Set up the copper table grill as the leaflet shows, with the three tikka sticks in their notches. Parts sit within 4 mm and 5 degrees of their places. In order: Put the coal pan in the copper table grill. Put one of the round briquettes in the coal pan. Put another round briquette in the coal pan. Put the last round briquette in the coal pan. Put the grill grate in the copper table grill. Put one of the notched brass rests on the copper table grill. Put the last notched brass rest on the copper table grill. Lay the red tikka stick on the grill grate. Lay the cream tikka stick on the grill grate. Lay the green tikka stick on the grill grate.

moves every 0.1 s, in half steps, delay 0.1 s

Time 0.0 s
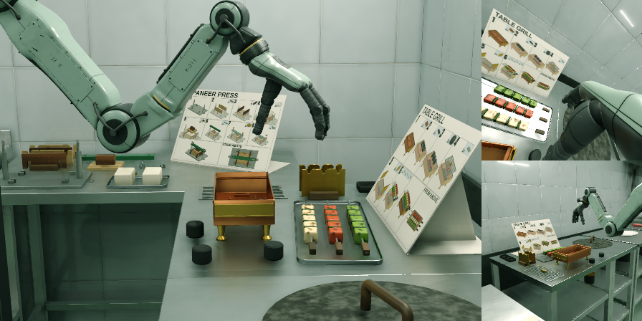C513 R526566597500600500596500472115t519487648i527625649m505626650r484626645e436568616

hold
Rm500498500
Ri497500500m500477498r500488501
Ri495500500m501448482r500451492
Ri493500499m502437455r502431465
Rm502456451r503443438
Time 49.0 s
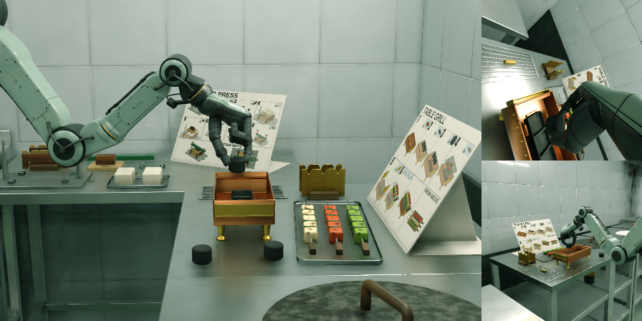C513 R499596656518592465590498543020t520529648i522583650m508554576r486552568e392589670

R508518503
Rt504527492i502473492
hold
hold
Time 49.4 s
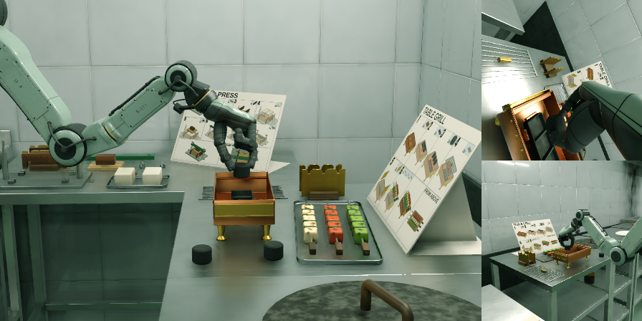C513 R500599657517592464592498540021t520529648i520583650m508554576r486552568e392589672

R500512500500500497500
R499526501
R497540500501500499500i504475492
R500546500
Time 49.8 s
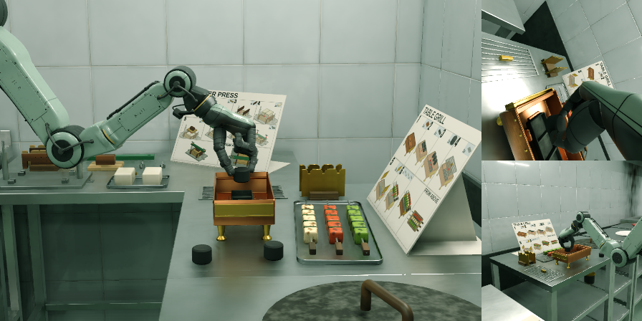C513 R500602657519592465592497540021t521529648i520583650m508554576r486552568e390591672

R500546500
R500536500
R500528500i504474492
R500522500
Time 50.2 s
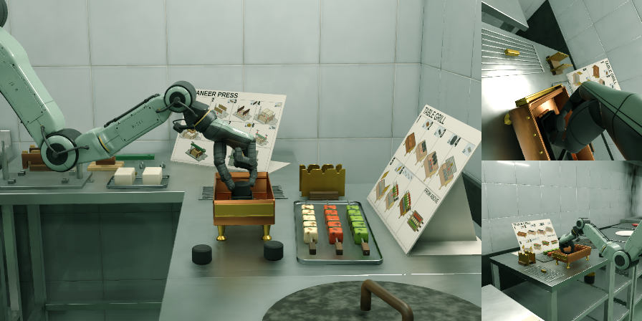C513 R500612657519592465592497540021t521529648i520583650m508554576r486552568e386593672

R500512500
hold
hold
Rt502521495i503480495
Rt501507499i501493499
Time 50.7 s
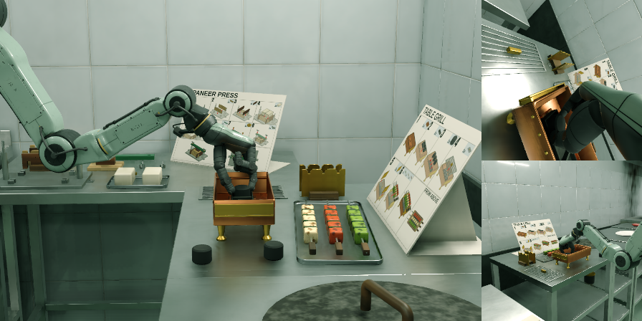C513 R500613657519592465591496540021t521529648i520583650m508554576r486552568e385594672

Rt500499500i500501500
hold
Rt500499500
Ri500500499
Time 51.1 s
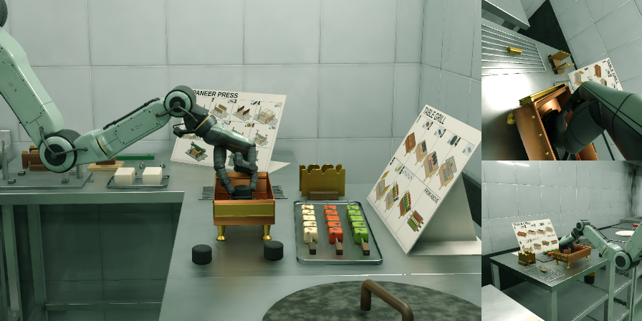C513 R500614657519592465591497540023t520527648i520585650m508554576r486552568e385594672

Rt501497500i500502500
Rt500493500i500506500m500499504r500498503
Rt500492500i500506500m500498508r500497507
Ri500503500m500498509r500497508
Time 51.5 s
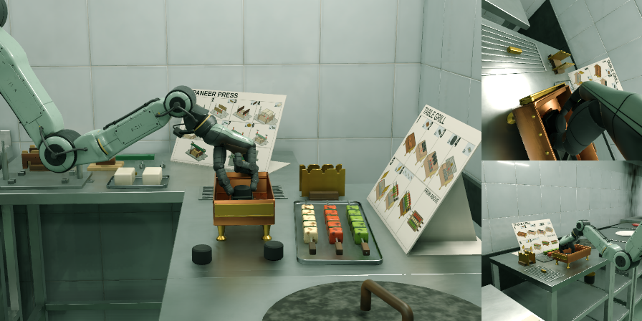C513 R500614657519592465592497540030t520523648i520589650m508553578r486551570e385594672

Rt500499500m500500507r500499507
Rt500502500m500500505r500500505
Rm500500504r500500503
hold
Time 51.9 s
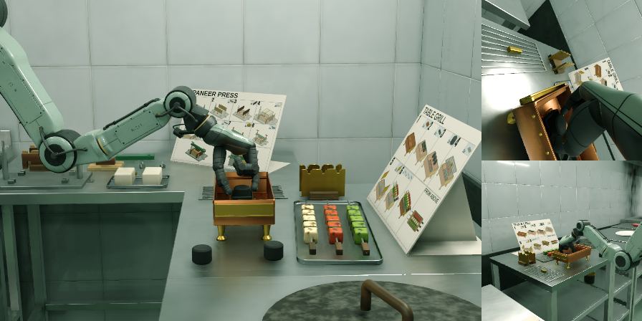C513 R500614657519592465591497540032t520521648i520591650m508552588r486549579e385594672

hold
R500484489500496500500t499500500
R501468473500492497500
R507460445503486494500
R509462418504480493500
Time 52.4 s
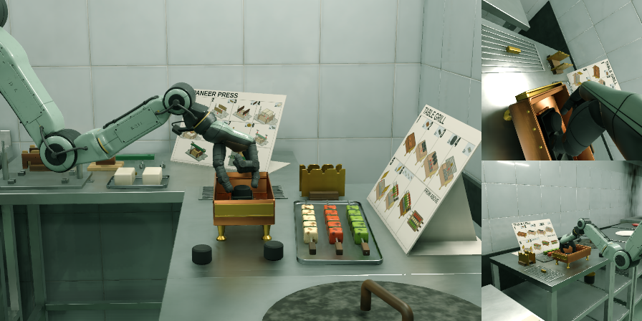C513 R501610654521591465590496543031t520521648i520591650m508552589r486549579e386593671

R507464400506476492500
R504468394504474490500
R499472391503474492500
R493478391503474494500
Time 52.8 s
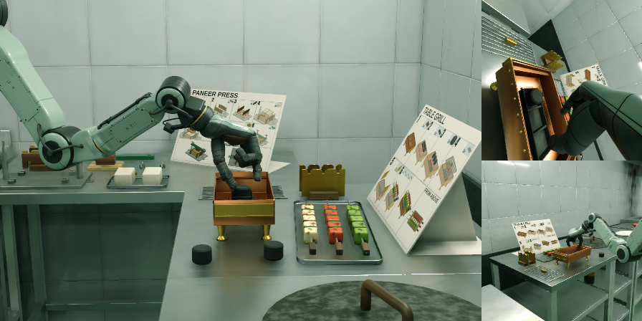C513 R502603634532591473581489558031t519521648i520591650m508552589r486549579e390588658

R486486390503474497500
R476496391500474500500
R465510397497476503500
R455522404496478504500
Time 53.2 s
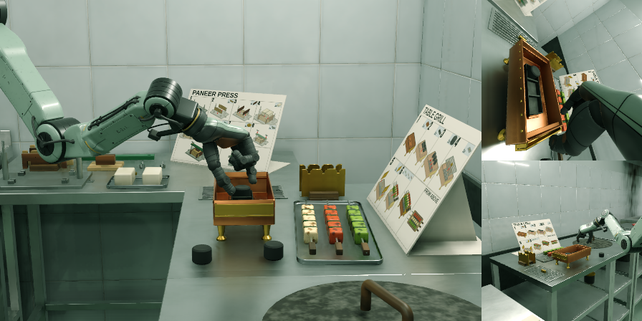C513 R499600610539590481567486573031t519521648i520591650m508552589r486549579e393580641

R445532414493480507500
R439540422492482508500
R442544431490484507500
R451542439490486507500
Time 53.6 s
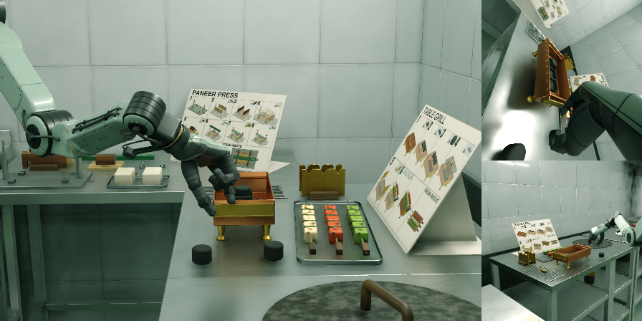C513 R487606591539591483555492583031t519521648i520591650m508552589r486549579e391574629

R465536456494492506500
R479530476496496504500
R492518492
hold
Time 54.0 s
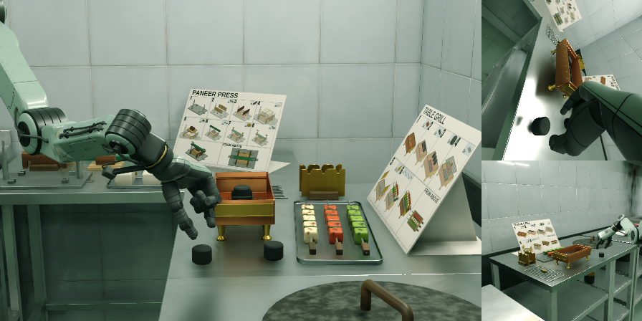C513 R479615581537591482548498588031t519521648i520591650m508552589r486549579e389571624

hold
hold
R499510501t500498500i500502500
R499524501t500496500i500504500
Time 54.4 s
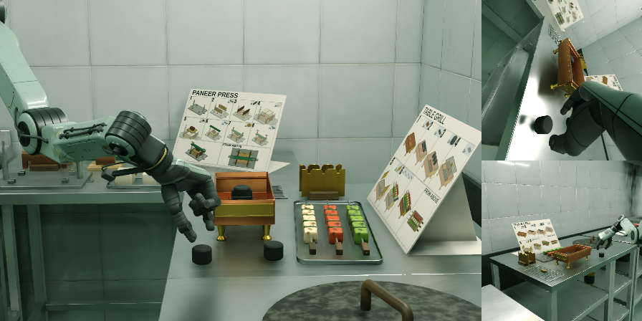C513 R479615581536591481548499588031t519521648i520591650m508552589r486549579e389571624

R499534501i500503500
R500538500
R500534500
R500524500
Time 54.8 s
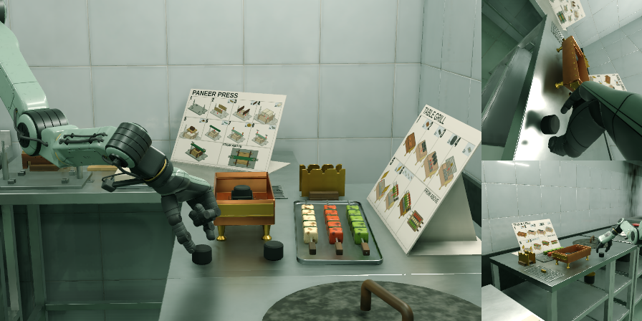C513 R479622581536591482548499588036t519518648i520594650m508552589r486549579e388572624

R499512501
hold
hold
R500500500
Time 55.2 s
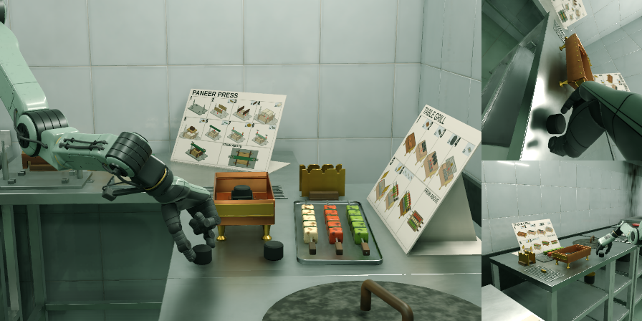C513 R479626581536591481548499588036t519518648i520594650m508552589r486549579e388573624

Rt500503500i500499500
Rt500506500i500495500
Rt500509500i500492500
Rt500510500i500490500
Rt500502500i500496500
Rt501507499i501491499m500500499r500500499
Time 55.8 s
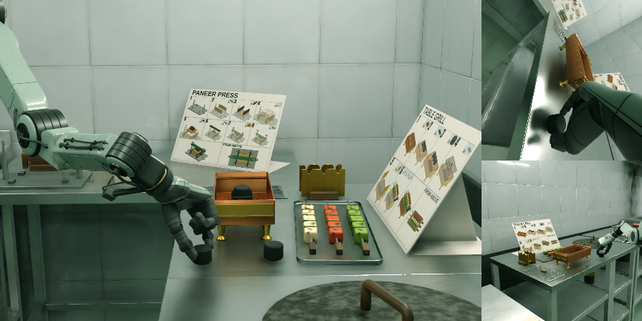C513 R479626581536591481548499588024t519526648i520587650m508552589r486549579e388572624

Rt502521494i503478494m500500497r500500497
Rt504535488i506466488m500500496r500500496
Rt504536488i506466487m500500496
Rt503537488i506463487m500500496r500500497
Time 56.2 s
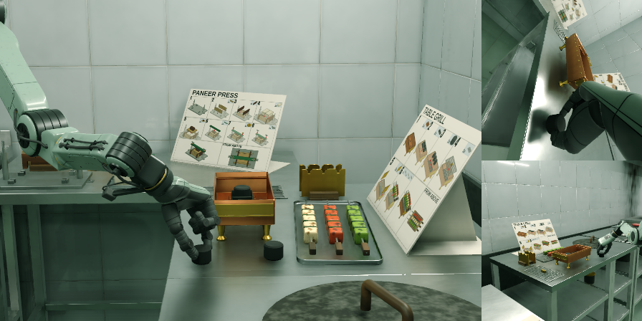C513 R479626581536591481548499588019t520529648i520584650m508552586r486549577e388572624

R500498500i505463486m500500496r500500497
R500490500m500500496r500501497
R499480501t509536487m500500496r500501497
R500464500t513532489i493467487m500500496r500501497
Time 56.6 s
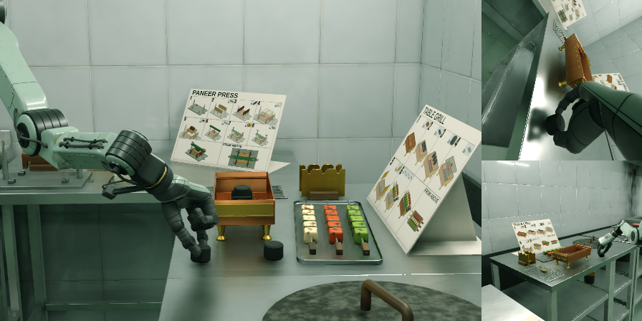C513 R479624581536591482548499588016t513531647i532581650m508552581r486549573e388572624

R500456500t515525493i492474491m500500497r500501497
R500460500t514519496i495480494m500500497r500501497
R500472500t506515497i501488497m500501498r500501497
R500486500t499513497i500490498m500502499r500501498
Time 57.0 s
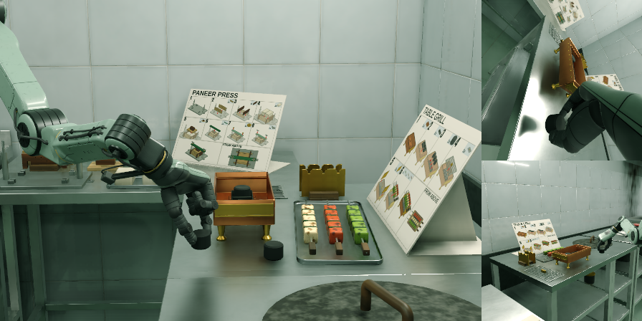C513 R478616581536591481548499588020t525528649i520582650m508552577r486551569e388572624

Rt497514497i501490498r500501499
Rt497515497i501487497
Rt498516496i502484496
R501496501t499517496i502482496
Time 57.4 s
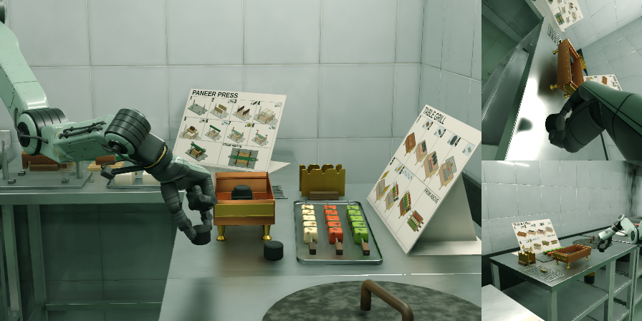C513 R478615581536591481548499588021t524529649i520584650m508554576r486552567e388572624

R503482508500502500500t500520495i503480495
R507466518500506500500i503479495
R514452540500512500500t500521495
R521442561500518500500i503478494
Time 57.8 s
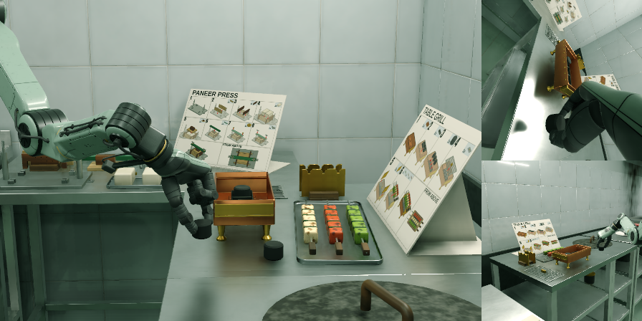C513 R479611583536591481550499586021t523529648i520584650m508554576r486552567e389573625

R525438576499522501500t500523494i504477494
R530440586499524501500t500526493i504474492
R532446589499526501500t500528492i505471491
R534454591499526501500t500531491i505469490
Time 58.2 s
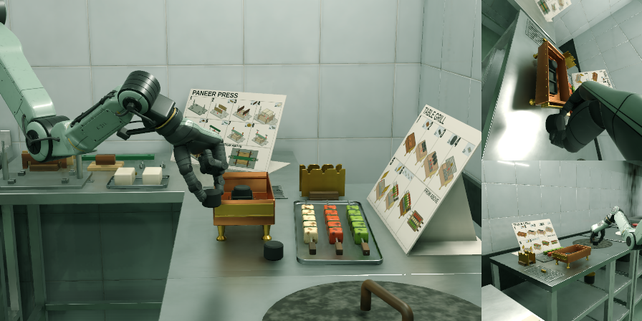C513 R485597598532591474564500577020t523529649i520584650m508554576r486552567e390579635

R534466596499528501500t500530491
R537478602499530501500i505470490
R537498602499530501500t501528492i505471491
R537514599499528501500
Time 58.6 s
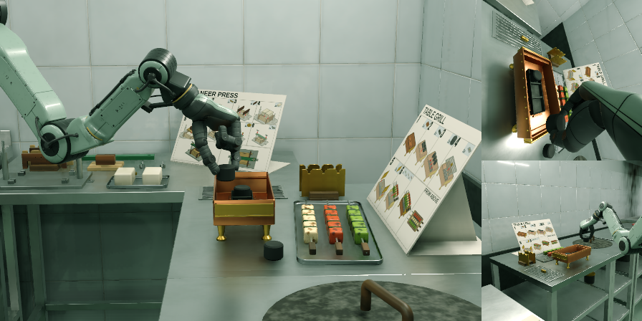C513 R492590619524591467579502561020t521530649i520584650m508554576r486552567e394582649

R534524591499526501500t500527492i504472491
R528528579497522500500
R520528557499516499500t500526493i504473492
R511526531500508500500
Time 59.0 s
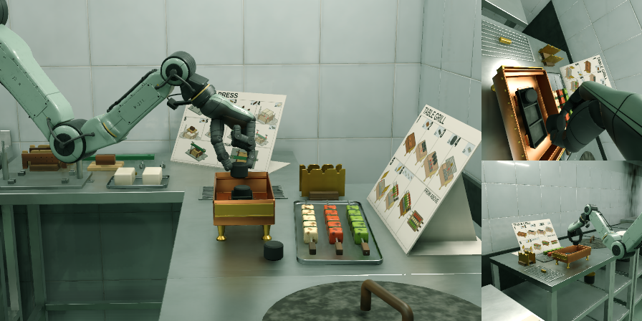C513 R499594638515591462590504544020t521530649i520584650m508554576r486552567e396585663

R503518511500504500500
hold
R500500500t500525493i504474492
hold
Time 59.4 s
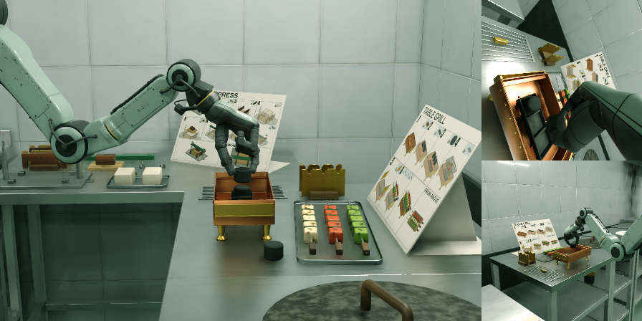C513 R501598642513591461592504540020t520529649i520584650m508554576r486552567e395586666

Rt501525493
hold
R499504501501498499500
R497514503506498497500
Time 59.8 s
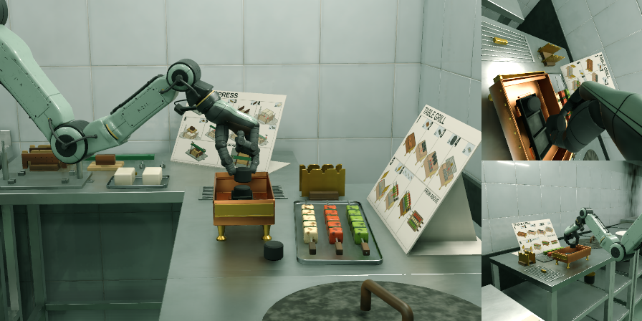C513 R501598642514591461592503540020t519529649i520584650m508554576r486552567e395586666

R499530504507498499500
R500544503504500499500
R499550501
R499544501
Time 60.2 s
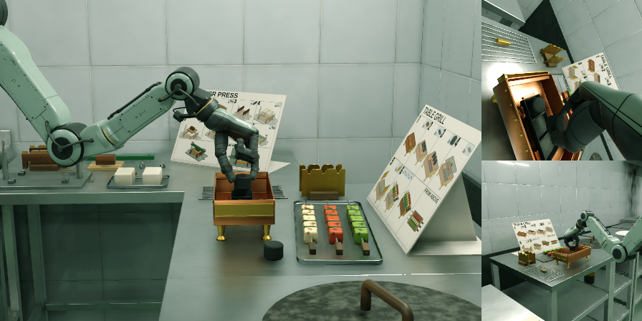C513 R501604643515592464591501541020t519529649i520584650m508554576r486552567e392588666

R500534500
R499528499
R499516499
R500506500
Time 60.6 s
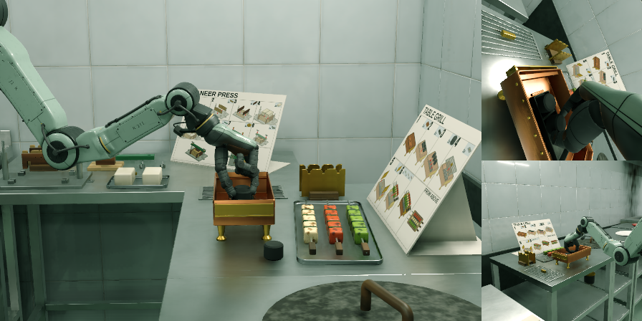C513 R501613643515592465591501541020t519529649i520584650m508554576r486552567e389591666

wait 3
Rt501513497i502486497
Rt500501500i500499500
Rt500499500i500501500
hold
Rt500500499i500501500
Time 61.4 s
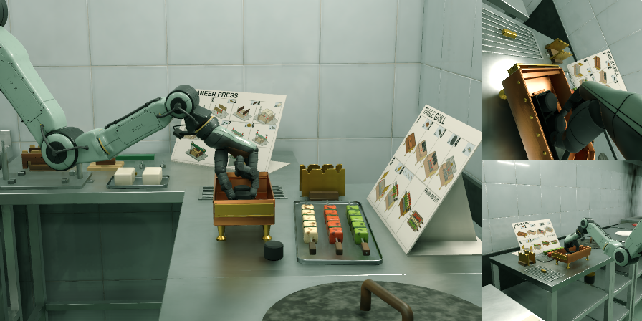C513 R501613643515592465591500541023t519528649i519585650m508554576r486552567e389591666

Rt500499500
Rt500495500i500504500m500500501r500500501
Rt500493500i500506499m500499506r500498506
Rt500495500i500504500m500498509
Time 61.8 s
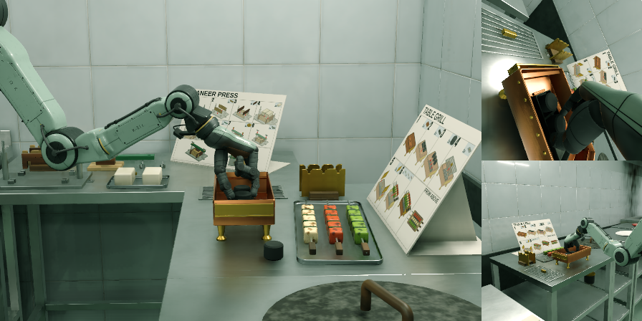C513 R501613643515592465591500541026t519526649i519587650m508554576r486552567e389591666

Rt500498500i500501500m500498509r500499506
Rm500500507r500499506
Rt500501500r500499506
Rm500501503
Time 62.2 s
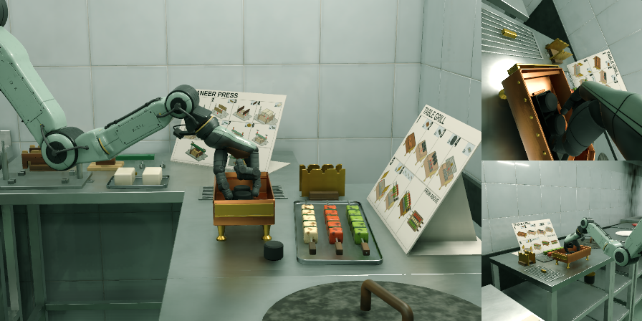C513 R501613643515592465591500541032t519521649i519591650m508552587r486549575e389591666

hold
Rr500500501
R500496500
R500486500e500486500
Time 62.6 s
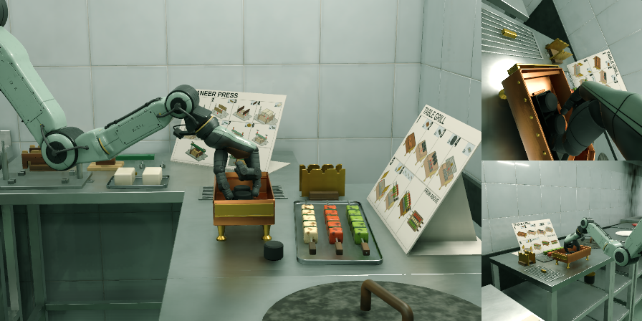C513 R501613643515592465591500541031t519522649i519591650m508553589r486549579e389591666

R500472500e500470500
R499458501e500460500
R499450501e503456500
R500448500e504454499
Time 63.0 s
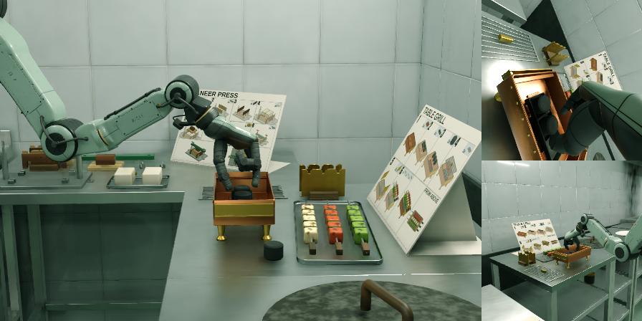C513 R501606643515592465591500541031t519522649i519591650m508553589r486549579e389585666

R500454500e501456499
R500458500e501458499
R500460500e501460499
R500460500e501460499
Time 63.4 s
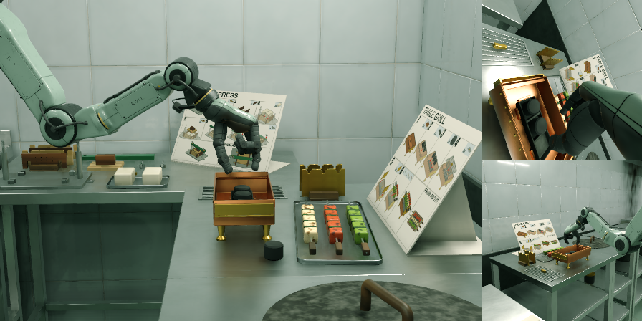C513 R501596643515592465591500541031t519522649i519591650m508553589r486549579e389576666

R500462500e500460500
R500460500e500460500
R500464500e500460500
R500472500e497462500
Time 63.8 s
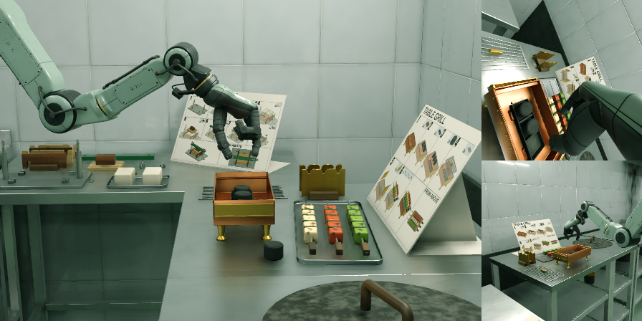C513 R501587643515592465591500541031t519522649i519591650m508553589r486549579e389567666

Re497478500
R500498500
hold
hold
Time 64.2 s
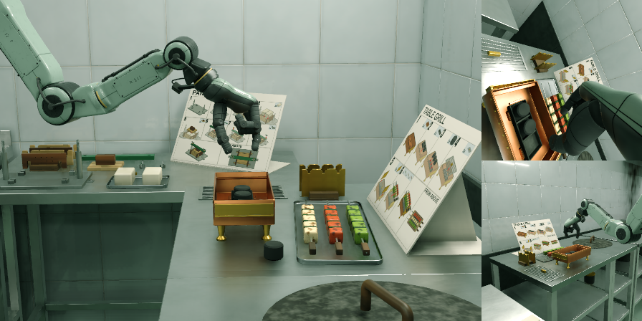C513 R501585643515592465591500541031t519522649i519591650m508553589r486549579e389562667

hold
hold
B504500500
B514500500
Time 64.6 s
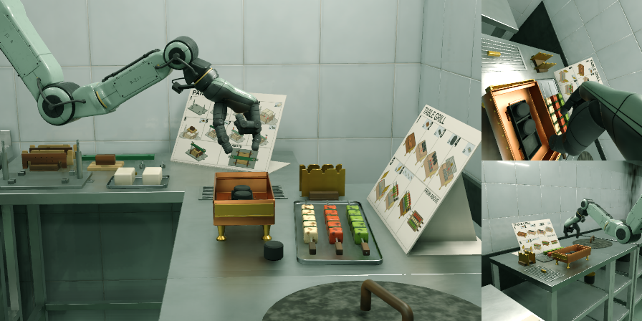C513 R501584643515592465591500541031t519522649i519591650m508553589r486549579e389562667

B526500500
B536500500
B545500501
B551500501
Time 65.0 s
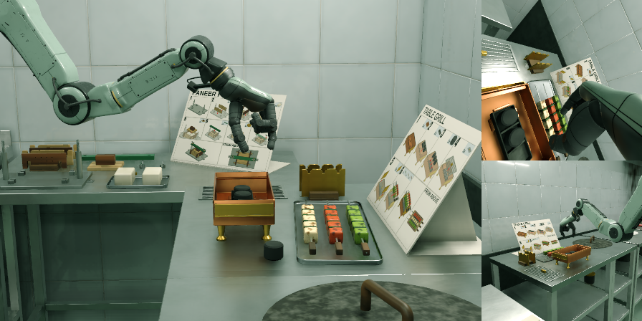C513 R513584644516592465591500541031t519522649i519591650m508553589r486549579e399562667

B554500500
B556500500
B554500501
B549500501
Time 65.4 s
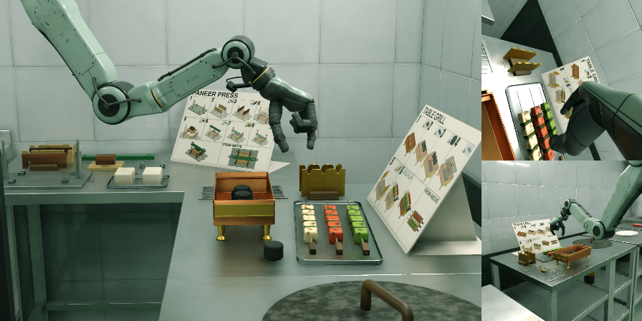C513 R537584646516592465591500541031t519522649i519591650m508553589r486549579e423562668

B543500500
B535500500
B524500500
B512500500
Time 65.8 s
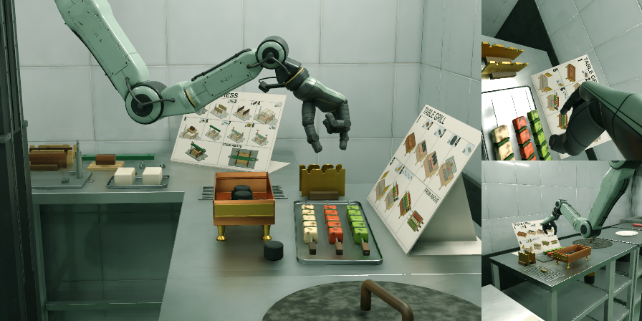C513 R556585647515592465591501541031t519522649i519591650m508553589r486549579e442562670

hold
hold
hold
hold
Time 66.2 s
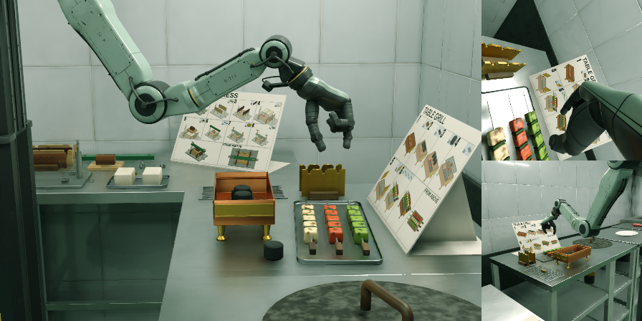C513 R556584647516592465591500541031t519522649i519591650m508553589r486549579e445562670

hold
R492508486501494499500t500498500i500502500
R476514465501488496500t500496500i500504500
R459524442503480492500i500503500
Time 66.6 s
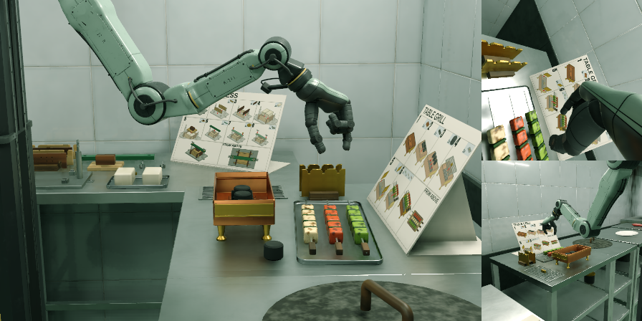C513 R556586645517592465590500544033t519521649i519592650m508553589r486549579e444562669

R449532424504474490500
R445540414504472490500
R445540411503472492500
R443542409503472494500
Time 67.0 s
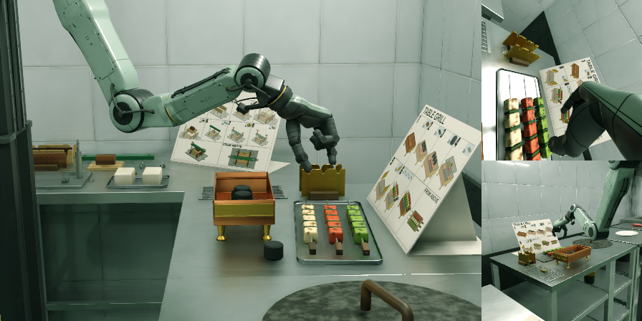C513 R545593629530591472579492560036t519518649i519594650m508553590r486549579e435566662

R445540411501472496500
R443540412500474497500
R443540412497476500500
R445540414494476503500
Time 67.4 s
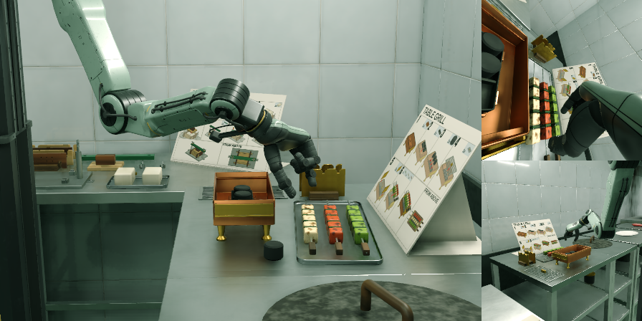C513 R532602609539590480565489575037t519518649i519594650m508553590r486549579e430565651

R448540414492478506500
R451538419492482506500
R455536429490484504500
R469534452492490503500
